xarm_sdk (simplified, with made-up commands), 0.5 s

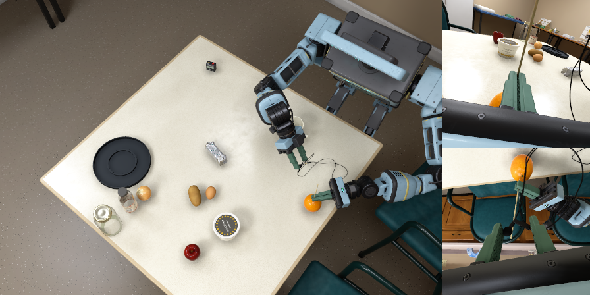R 655 -22 262, 20 65 -74, -98 10 -18, 41. L 677 80 103, 71 -70 -6, -70 -71 6, 1. Base. Camera 1403 190 1680, -39 -30 -87, -57 82 -3
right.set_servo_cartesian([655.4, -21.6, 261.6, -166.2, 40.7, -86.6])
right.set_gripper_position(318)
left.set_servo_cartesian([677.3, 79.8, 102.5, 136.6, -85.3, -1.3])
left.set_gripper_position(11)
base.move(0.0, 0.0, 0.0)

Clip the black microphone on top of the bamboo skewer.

right.set_servo_cartesian([686.4, 40.8, 309.0, -161.8, 46.9, -84.9])
right.set_gripper_position(241)
left.set_servo_cartesian([676.7, 80.7, 89.3, 147.2, -83.7, -11.7])
left.set_gripper_position(0)
base.move(-0.1, -0.1, 0.0)
